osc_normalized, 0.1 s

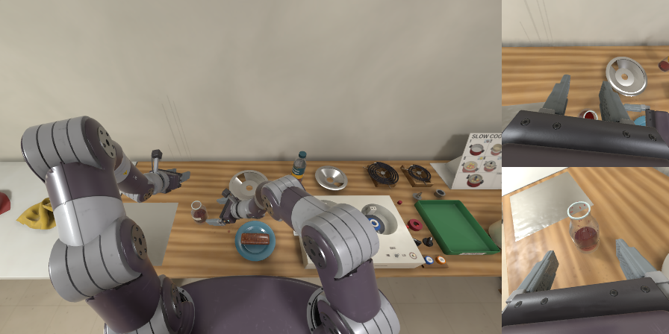R 450 153 117, 26 77 -58, 95 -32 0, 94. L 515 272 292, 75 -18 -63, -24 -97 -1, 48. Base. Head 0 49. Camera 21 2 894, 66 0 -75, 0 -100 0

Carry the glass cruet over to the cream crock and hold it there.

[0.006, 0.023, -0.037, 0.012, 0.001, -0.001, -0.99, 0.000, 0.000, 0.000, 0.000, 0.000, 0.000, -0.02, 0.000, 0.000, 0.000, 0.000, 0.000]
